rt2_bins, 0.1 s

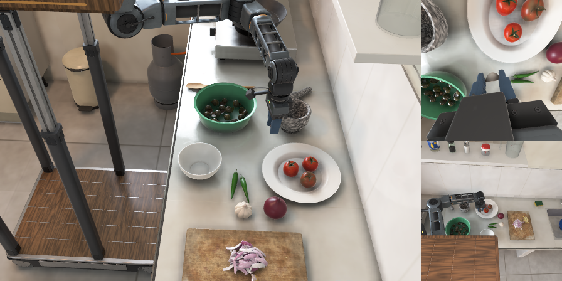R 811 -198 164, 0 -1 -100, 17 -99 1, 29. Camera 635 -1169 1091, -2 69 -72, 100 5 1

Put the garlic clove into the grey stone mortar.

0 137 145 128 127 127 130 180
